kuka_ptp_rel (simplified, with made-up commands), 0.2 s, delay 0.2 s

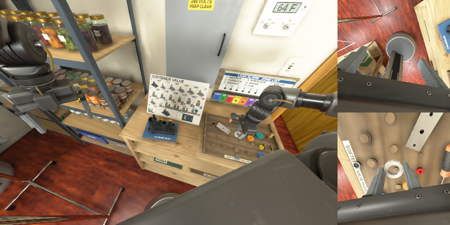R joints 97 87 -120 115 -69 -9 55, 316 -549 934, 1 -1 -100, 88 -48 1, 38. L joints 150 13 -139 116 -46 47 -165, 434 196 1245, -9 11 -99, 25 -96 -13, 110. Torso joints 829. Head -20 48. Camera 123 -28 1523, 63 -23 -74, -34 -94 0

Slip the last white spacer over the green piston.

R: PTP_REL {A1 -0.11, A2 -6.57, A3 2.05, A4 2.56, A5 -1.57, A6 0.77, A7 9.21}
R: GRIP(33.0)
L: PTP_REL {A1 0.00, A2 0.05, A3 -0.04, A4 0.02, A5 0.00, A6 -0.02, A7 -0.05}
